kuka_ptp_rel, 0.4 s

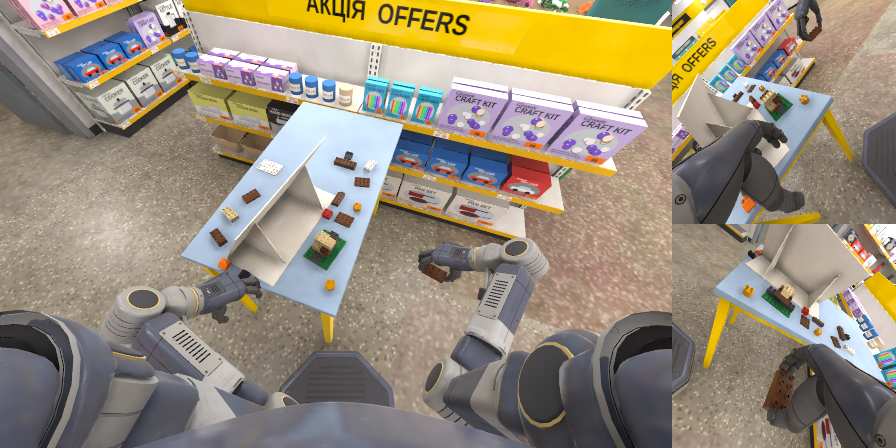R joints 30 6 7 93 37 -98 -86, 395 -276 846, 0 -1 -100, 57 82 -1, 57, tips 14 11 124, 24 83 125, 7 84 125, -10 43 56, -22 42 51. L joints 74 -21 -23 124 30 -107 -89, 285 250 892, -1 -1 -100, -71 70 0, 75, tips 15 -1 124, 24 -92 125, 7 -92 125, -10 -40 66, -21 -39 59. Torso joints 664. Base. Head 0 56. Camera 123 24 1513, 55 -1 -84, 0 -100 2

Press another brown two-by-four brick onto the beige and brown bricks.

R: PTP_REL {A1 -0.42, A2 0.03, A3 -0.31, A4 0.04, A5 -0.22, A6 0.36, A7 0.58}
R: GRIP(42.7)
R: SET_thumb({thumb_x 1.0, thumb_y 0.0, thumb_z 0.8})
L: PTP_REL {A1 0.17, A2 0.87, A3 -0.21, A4 -0.79, A5 0.31, A6 -0.09, A7 0.35}
L: GRIP(75.1)
SET_base({forward -1.3, left 9.0, turn_left -1.30})
